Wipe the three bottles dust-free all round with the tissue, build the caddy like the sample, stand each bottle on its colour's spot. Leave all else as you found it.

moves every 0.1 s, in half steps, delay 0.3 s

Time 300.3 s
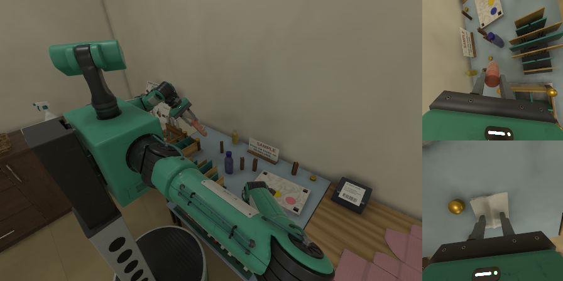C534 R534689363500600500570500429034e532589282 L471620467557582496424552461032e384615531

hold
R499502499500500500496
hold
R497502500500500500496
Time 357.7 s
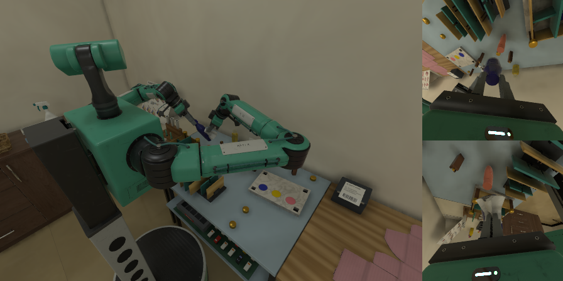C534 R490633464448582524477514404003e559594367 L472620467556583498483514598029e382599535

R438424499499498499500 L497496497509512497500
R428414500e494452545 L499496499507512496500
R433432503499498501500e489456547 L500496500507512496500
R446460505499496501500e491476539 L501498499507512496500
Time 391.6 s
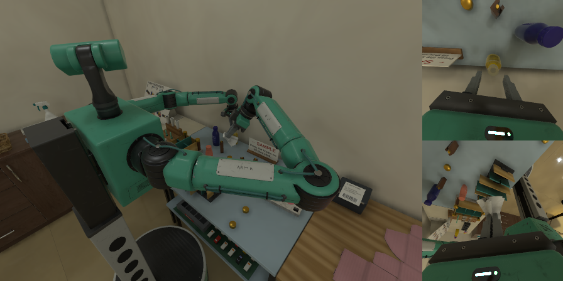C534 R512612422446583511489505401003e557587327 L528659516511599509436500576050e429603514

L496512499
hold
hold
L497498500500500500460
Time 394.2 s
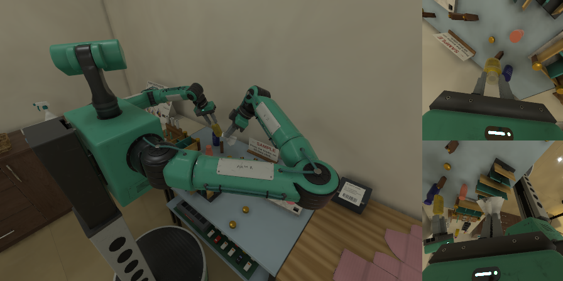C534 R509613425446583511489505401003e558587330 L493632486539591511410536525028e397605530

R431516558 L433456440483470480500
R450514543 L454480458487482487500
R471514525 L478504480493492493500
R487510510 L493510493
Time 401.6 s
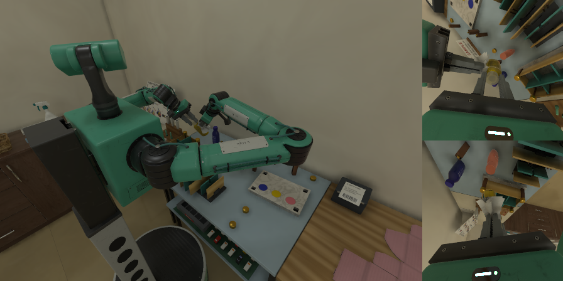C534 R479621466455578543460525412003e559588367 L471620467558581512419555520028e389604533

R534564501497496500500 L501492496510516496500
R524550502 L500494497509516494500
R500510500499498499500 L500494497509516494500
R476472495 L500494497509516494500
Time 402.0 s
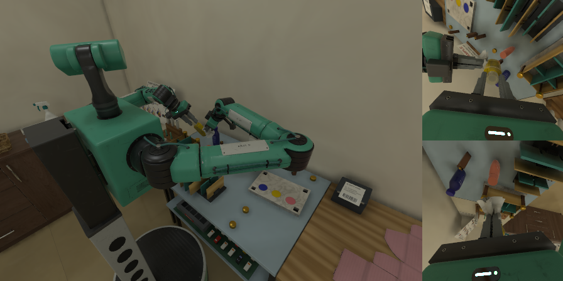C534 R486631466454579541461524411003e559591364 L471620467559580511422553533028e388602533

R459446492500498500500 L501494496509516494500
R452438494499496501500 L501496496509516494500
R458450497 L501496496509516494500
R466468499499496501500 L501496496509518494500
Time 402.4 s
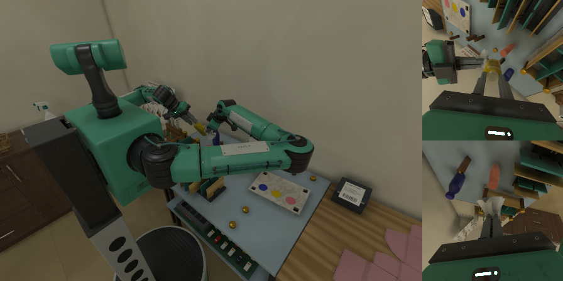C534 R486631466454579540462523410003e559592364 L471620468560579511426550545028e386601534

R486494497 L503496494509518497500
R510520496499498501500 L504496496509516497500
R528546498497498500500 L503496497510514496500
R537566501 L500492494509514494500
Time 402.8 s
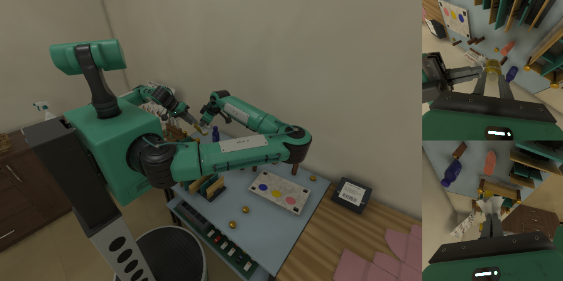C534 R479621465453580538465522409003e559587368 L471620467562578509433547557028e384601534

R534564501499498499500 L500492494507516496500
R525548500 L501494496509516494500
R500512497499498499500 L501494496509516494500
R475474497 L500494497507514496500
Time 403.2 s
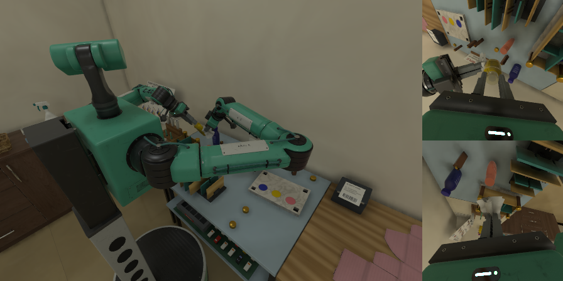C534 R486631465452580536466521408003e559592365 L471620468563577509439542567028e383600534

R458448497500496500500 L500494497506514494500
R451440495499496501500 L501496496507514493500
R456448498 L501496496509514494500
R466468502499498501500 L504496496507516496500
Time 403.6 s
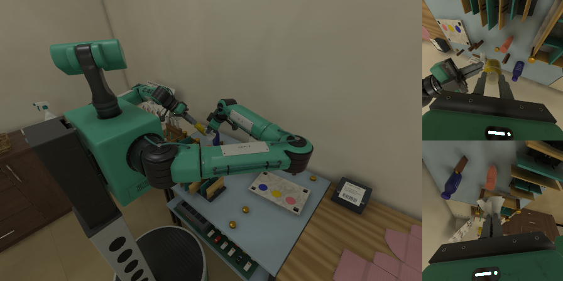C534 R486631465452581535467520408003e559593365 L471620467563577508446537576028e382599535

R490498501499496501500 L504496496507516496500
R514528497 L501496496507514496500
R531552498 L502494493507512496500
R538564499497498500500e502530484 L502490493507512496500
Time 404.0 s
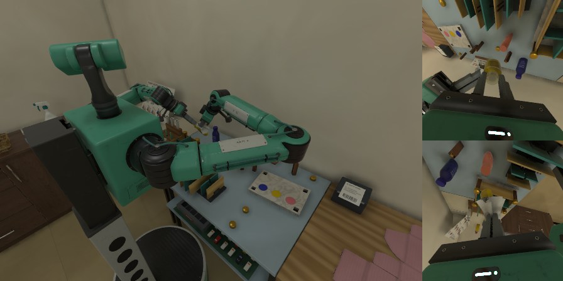C534 R478622464451581533469519407003e559587370 L471620468565576506455533583028e380599535

R531558500e502526487 L501492496507514496500
R521544502e500522492 L501492496506514494500
R500510500e499504504 L500494497504512496500
R479476498499498499500 L500496497506512497500e486494503
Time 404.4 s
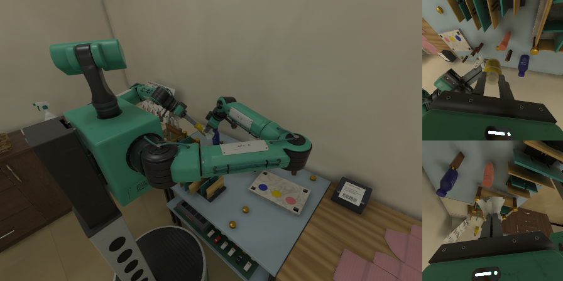C534 R486632464450581531470517406003e559592366 L471620467565576505462526589028e379598535

R463452497 L500496497507512496500
R456442498500498500500 L500496497507510496500
R458446499499498501500 L500498497506510497500
R466460502 L501496499506510497500
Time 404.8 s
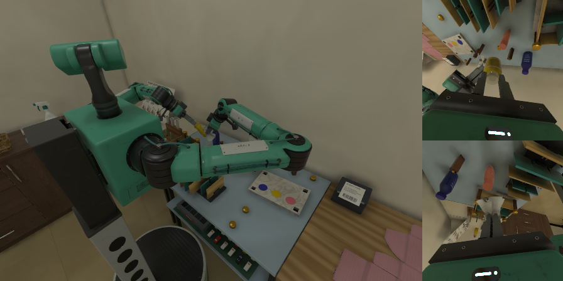C534 R485632464450581530471517406003e559593366 L471620467566575503471522593028e377596535

R489494500499496501500 L501496499506510497500
R510522496 L501496499506510497500
R513522493
hold
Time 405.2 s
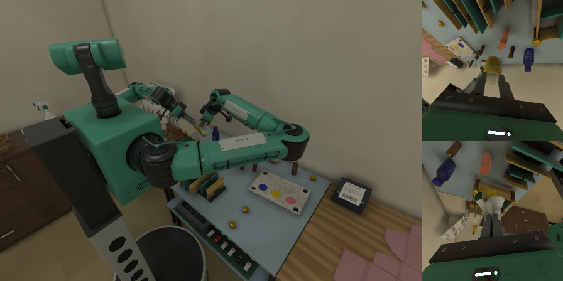C534 R478622465450582529472516405003e558587372 L471620467567574502478518596028e376595536

hold
R494502500
L500496497500500497500
hold
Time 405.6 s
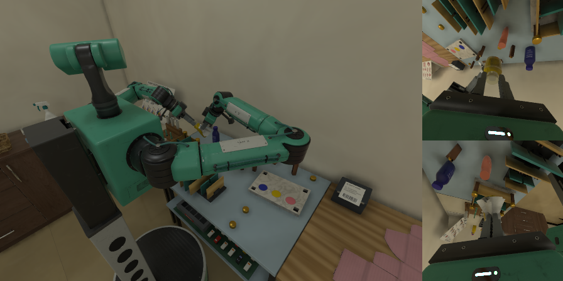C534 R481625464449581528473516405003e559589370 L471620467567575501481515597028e375595536

hold
R510534499 L503494497501504496500
R521564499 L503494497504508496500
R524564499500498500500 L503496497506510497500
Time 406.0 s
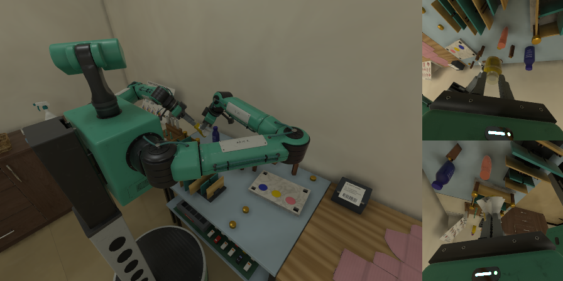C534 R481625464450582528473516405003e558589370 L471620467567575501481515597028e375595536

R520546497 L501496496506510497500
R501510499499498499500 L500496497506510497500
R482472501 L499496499506508497500
R466446502 L499498499504508499500
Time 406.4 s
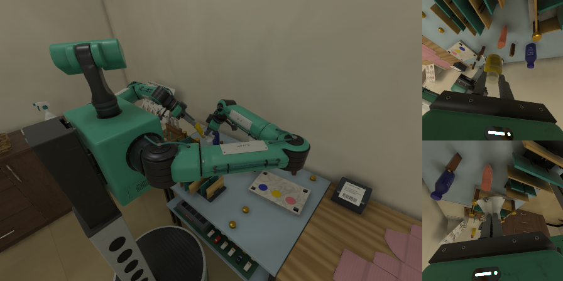C534 R485636464449582528474516405003e559594368 L471620467567574500487511598028e375595536

R462436501499498501500 L499498499504508499500
R465440504 L501498499506508497500
R472454505 L503498497504508496500
R489490500 L503496497504508496500
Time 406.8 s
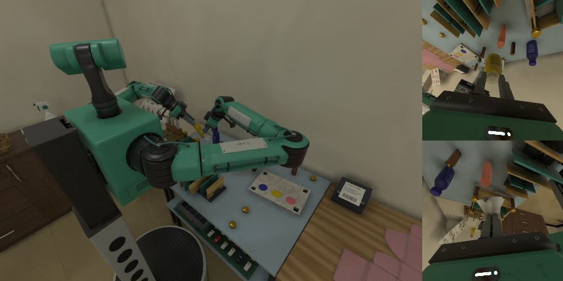C534 R482630465450582527474515405003e558592370 L471620467567574499493507600028e374594536

R510526496500498500500 L501498499506508497500
R524554496 L503496497504508499500
R531566498497498500500 L501494496504508499500
R528562498 L500496497506508497500
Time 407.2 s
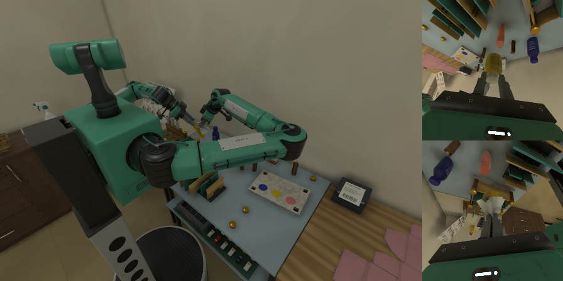C534 R479624465449582526475515404003e558588374 L471620467567574498499503600028e373594536

R521544499 L499498499506508497500
R501506501 L499498499504506499500
R483468503500498500500 L499498499504506499500
R469442502 L497498497506508500500
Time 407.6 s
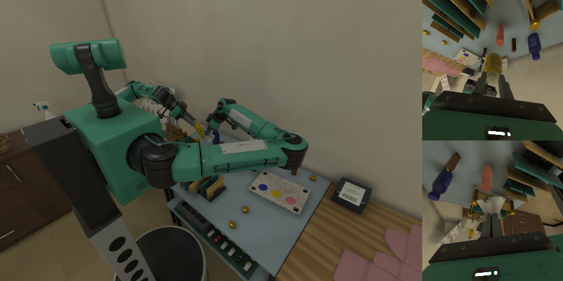C534 R485637465448582524476513404003e558595370 L472620467568573497506499600028e372593536

R463434499e497460525 L499498499504508499500
R465438501 L500498497504506499500
R470454504499498501500 L500496497506506497500
R490492501 L503496497506508497500
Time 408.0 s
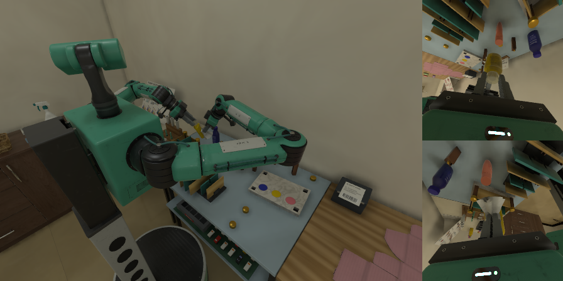C534 R481629466448582524477513404003e558593372 L471620467567574496511495599028e372593536

R511530497 L503498497504508499500
R527556496500498500500 L504496496503506497500
R534568498 L503494494504506496500
R531564500 L500496497506508497500
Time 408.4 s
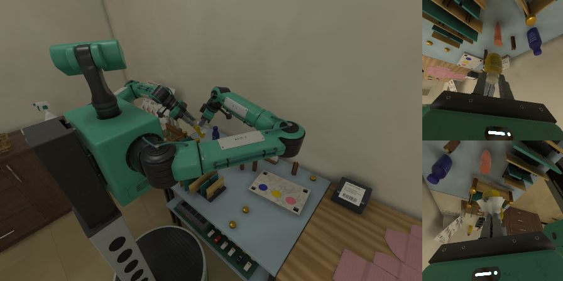C534 R478623467448582523478513403003e557587376 L471620468567574495516492598028e371593536

R523546500499500499500 L499498499504508499500
R503508500 L497498497504506499500
R484468501 L497498497504506499500
R470442501500498500500 L497498497506508500500
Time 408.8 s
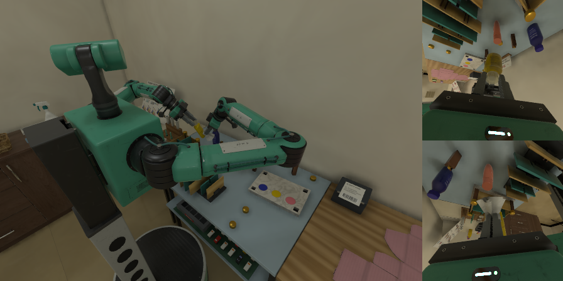C534 R485636467448582522479512403003e558594372 L472620467568574494521488597028e371592536

R463434502499498501500 L499498499506506500500
R463438499 L499498499504506499500
R469456497 L501498499504508499500
R490494498499498501500 L503498497504508499500
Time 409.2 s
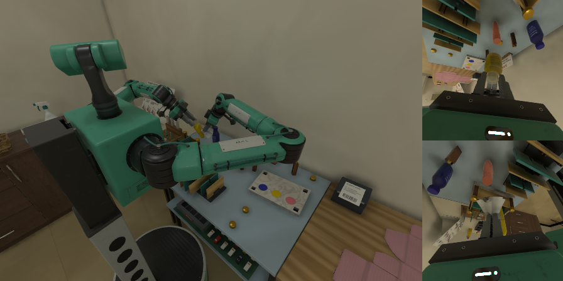C534 R482629467448583521479512403003e558592374 L471620467567574493526485595028e370592536

R513524502 L503496497506506497500
R514524500 L503496497503504497500
R504512499
L500494497
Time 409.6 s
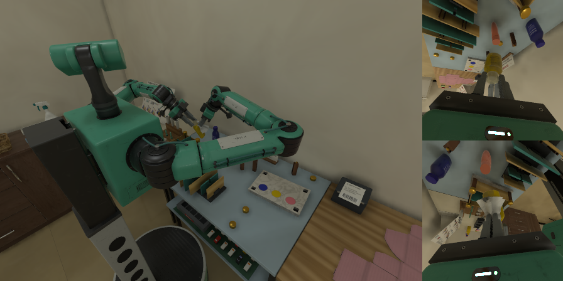C534 R478623468448583520480511403003e557587378 L471620467566575492531482593028e370591536

hold
hold
hold
R508538506 L503496500503502497500
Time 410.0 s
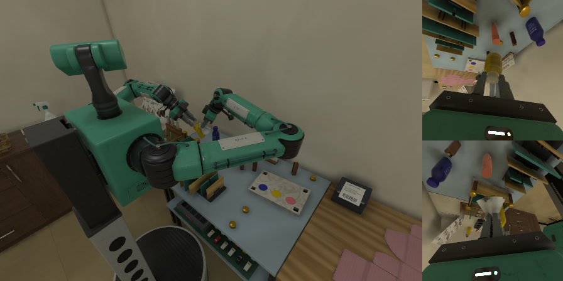C534 R480625468448583520480511403003e557589377 L471620467566575492533481593028e370591536

R517572512500498500500 L501496499504506496500
R518574510 L503496500504508496500
R515552507 L501496499504506499500
R501510501499500499500 L500496497506506497500
R487470496 L500496497506508497500
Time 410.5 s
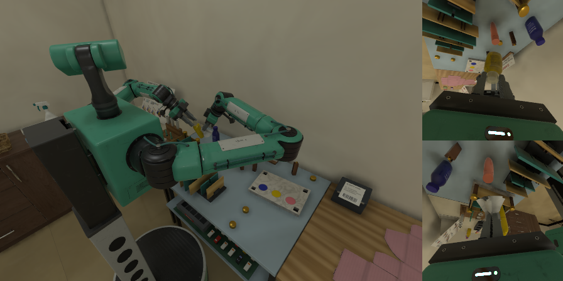C534 R482633469447583519481511402003e557593377 L471620467566574492534479592028e370591536

R475442494499498499500 L499496499504508499500
R472432494 L499498499504506499500
R472440494499498501500 L501498499506508497500e497494500
R476456493 L503498497506508497500
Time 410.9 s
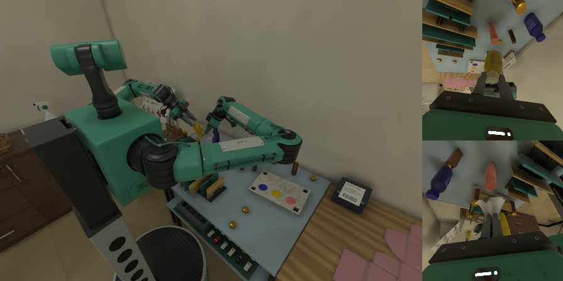C534 R483636470448583519481510402003e557595378 L471620467566575491539476589028e369591536

R492492497 L504496499504508496500
R511530506499498501500 L503498497506508497500
R522556509 L503496497506508497500
R525568506e502530493 L504494499506508497500
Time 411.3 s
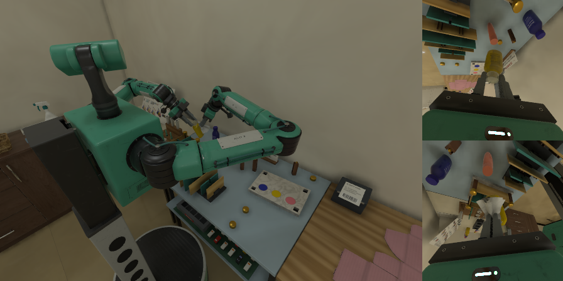C534 R478623469448583518482509402003e556588381 L471620467565575490544472585028e369589536

R523562506 L501496499506508497500
R517542506500498500500 L500496497506508497500
R503508500 L497498497506508497500
R487470496 L499498499504508499500
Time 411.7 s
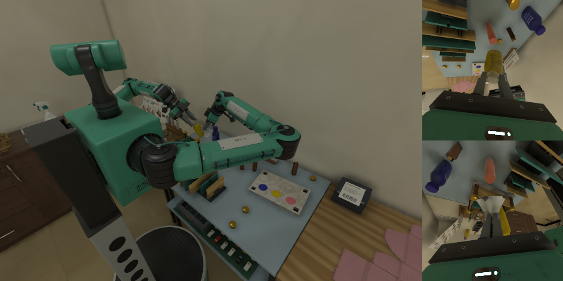C534 R482633471447583516483509402003e556593380 L471620467565575489549469581028e369589536

R476444493499498499500 L499498499506508500500
R472434491 L500498497507508499500
R472440488 L500498497506508497500
R476458490499498501500 L501498499506510497500
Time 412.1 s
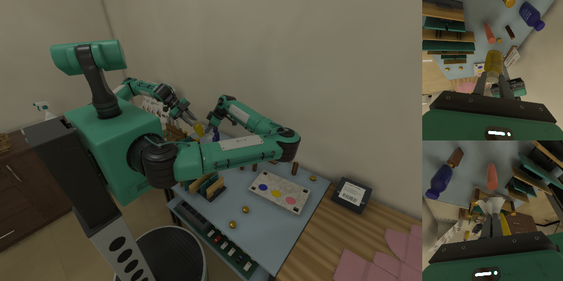C534 R484635472447583516484509402003e556594380 L471620467565575488554466577028e368588536

R492492497 L503498497509510497500
R511526506 L503498497507510499500
R525552509499498501500 L503496497506510497500
R528566506 L501494499507508496500
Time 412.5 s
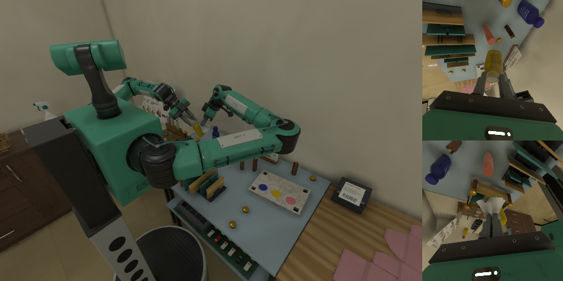C534 R479623470447584515485508401003e555588382 L471620467564576487559462572028e368588536

R525560506 L501496499509508497500
R520544506 L500496497507510499500
R504506501499498499500 L500496497507510499500
R487470493 L499498499507510499500
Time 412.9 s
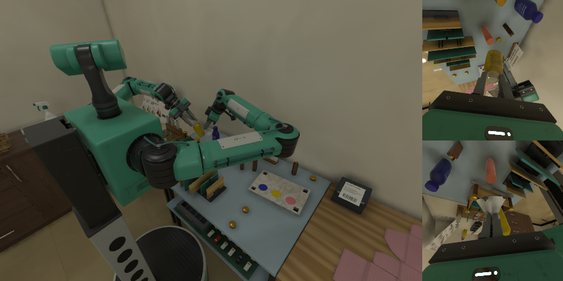C534 R483632472446583513486507401003e556593382 L471620467563576487563459565028e368587536

R473444490 L499498499507512499500
R469436488499498501500 L500498497507512499500
R469440488 L500498497507512496500
R473458487499498501500 L503498497507512496500
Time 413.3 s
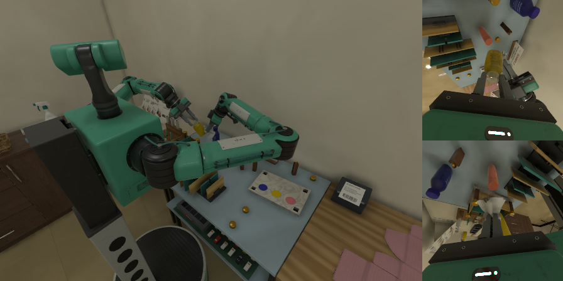C534 R485634472447584512487506401003e555594382 L471620467562577487568455558028e368586536

R490492496 L503498497509510497500
R513524504499498501500 L503498497509510497500
R527550507497498500500 L503496497509512497500
R530562508497498500500 L501492499509514497500
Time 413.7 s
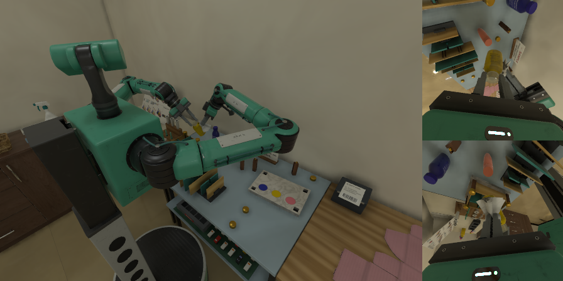C534 R479622470447584511488506401003e555588383 L471620467562577485573452549028e368586536

R528558506 L500494497509512497500
R524546505499498499500 L500496497509512497500
R504508499499498499500 L500496497510514496500
R482468493500498500500 L499498499509514497500
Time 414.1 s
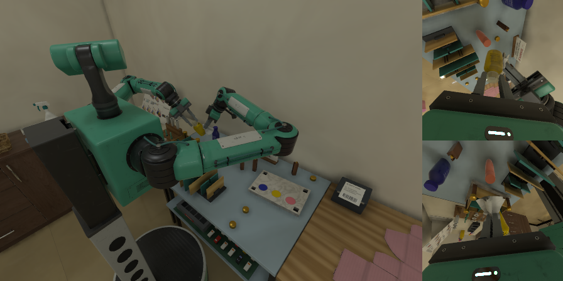C534 R484631472446584509490504401003e555592383 L471620467560579485577449539028e368585536

R468442487500498500500 L499496499509512497500
R463438485499498501500 L500496497509512497500
R475458488499498501500 L503496497506508497500
hold
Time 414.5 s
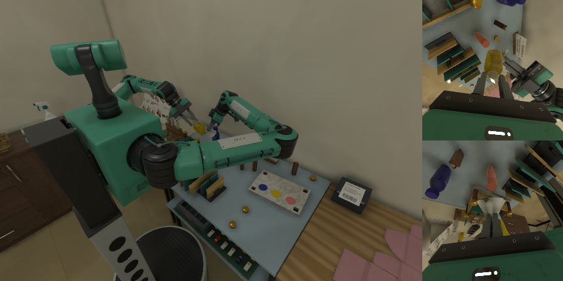C534 R486633472446584508491503400003e555593383 L471620467559579484580447528028e369584536

L503498500
hold
hold
hold
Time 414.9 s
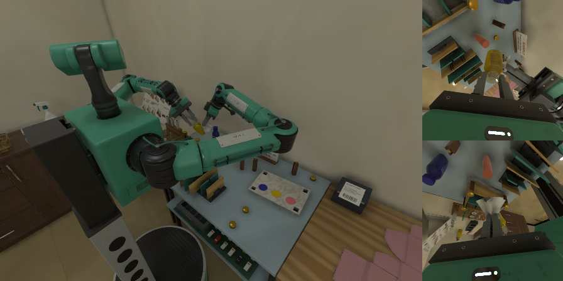C534 R481624470446584507492503400003e555589384 L471620467558580483581446521028e369584536

R526476489
R553458477
R536472445501502499500
R498496418503504500500
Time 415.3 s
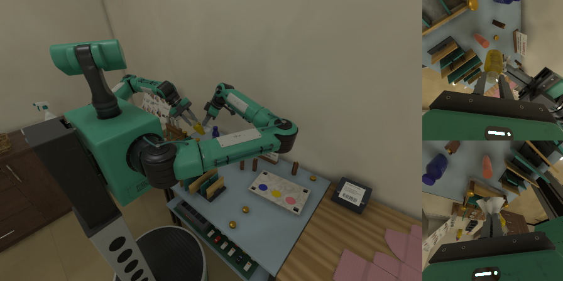C534 R482624470446584506492503400003e555589384 L471620467558580483581445521028e369584536

R477506402503504500500
R473508406503504500500e511498422
R483506442e505498453 Le501496499
R493500482
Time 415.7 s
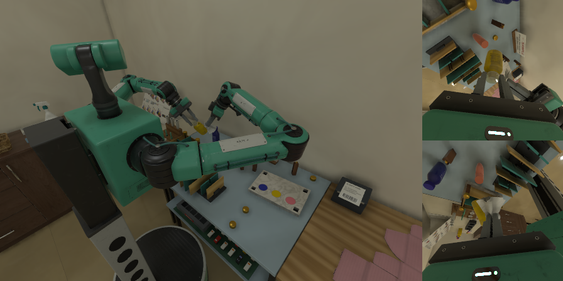C534 R487619457446584509490504401003e558587372 L472620467559579484581445522028e369584536

hold
hold
hold
hold
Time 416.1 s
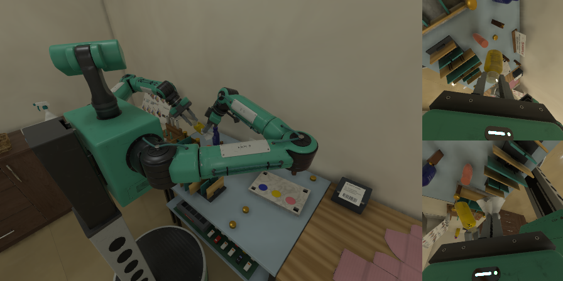C534 R484620447446584511488505401003e560587361 L472620467559579484580445522028e369583536

R524480493 L499498496528532498500
R548464489 L499498499557566495500
R538472491 L500498497565578495500
L500498497562578498500e520466497
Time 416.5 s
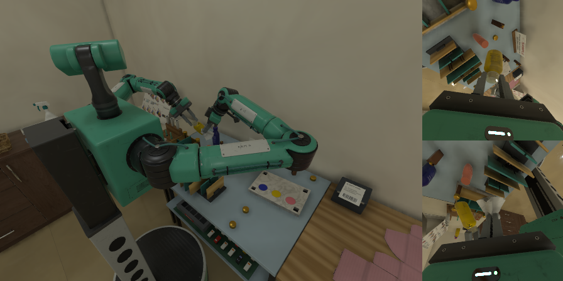C534 R485620447446584510489505401003e560587361 L471620467558580484581444518028e369583536

L497498500559578498500
L497498500559580498500
L497498500559582501500
R499498499 L499498499558582502500
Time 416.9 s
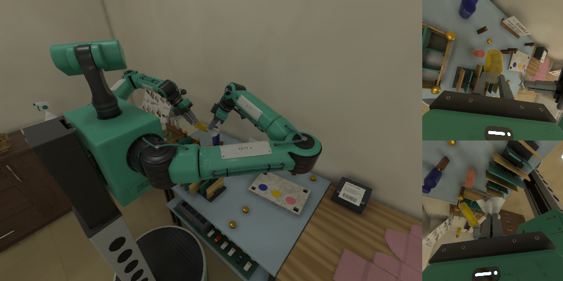C534 R491615446446584511488505401003e560586357 L472620467553584490568451445028e373577535

L499498499555582505500e524472490
L499498499551578506500
L497498497531548503500
L497498497511516500500
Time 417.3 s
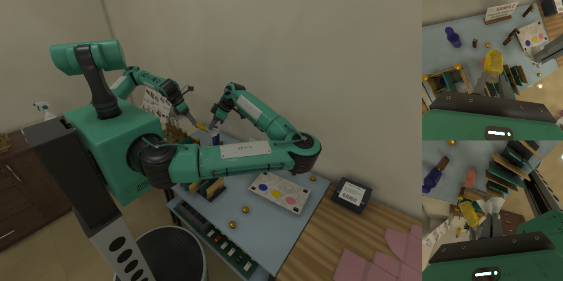C534 R491615446446584511488505401003e560586357 L472620467548588496518486403028e378571534

L497498500
hold
hold
hold
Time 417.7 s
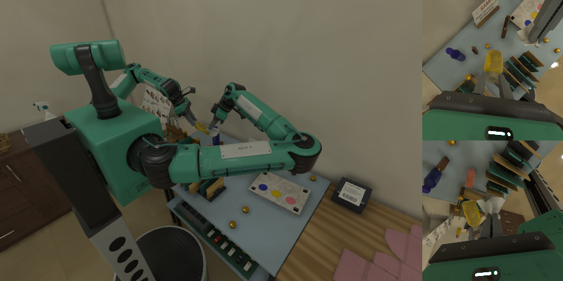C534 R491615446446584511488505401003e560586357 L472620467545589500488506401028e381567533

hold
R499500499 L497498497
hold
R499498499
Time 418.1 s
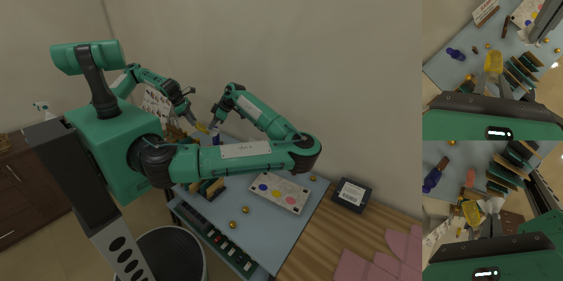C534 R491615446446584511488505401003e560586357 L472620467545589500488505401028e381567533

L499498499500502500500
hold
R500506517
R503518555
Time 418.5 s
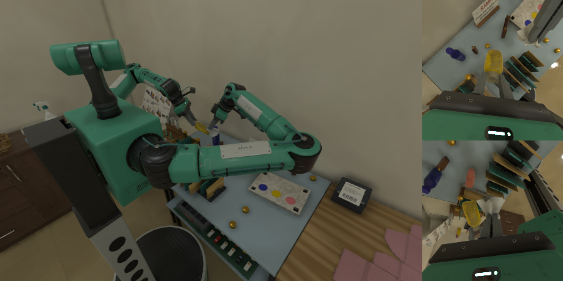C534 R491615446446584511488505401003e560586357 L472620467545589500488505401028e381567533

R504528582
R504532588
R496530568
R482528534
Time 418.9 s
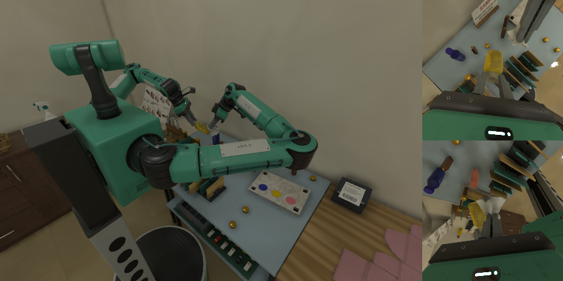C534 R492618454446583510489505401003e560587362 L472620467545589499488505401028e381567533

R474528511
R472530502
R475528502
R476528504
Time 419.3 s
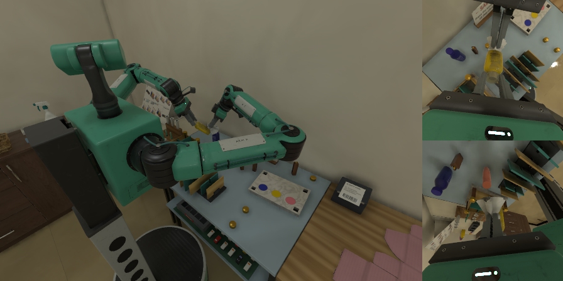C534 R490625466446584510489505401003e558590375 L472620467545589499488505401028e381567533

R493510496
R526476483
R530456459
R501458432
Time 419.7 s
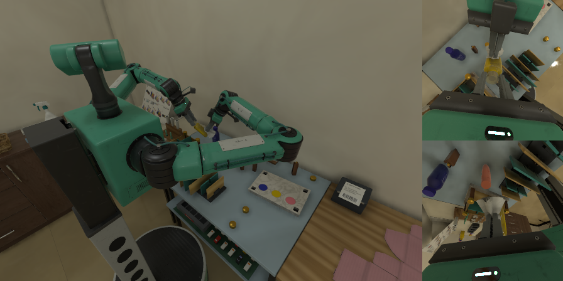C534 R485632467446584510489505401003e557593378 L471620467544590499488505401029e381567533

R476468420
R470472426
R477478444
R486488469
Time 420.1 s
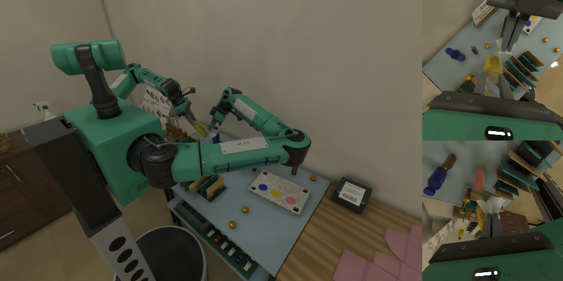C534 R488624457446584511488506401003e559590369 L472620467545589499488505401028e381567533

R493496487
hold
hold
hold
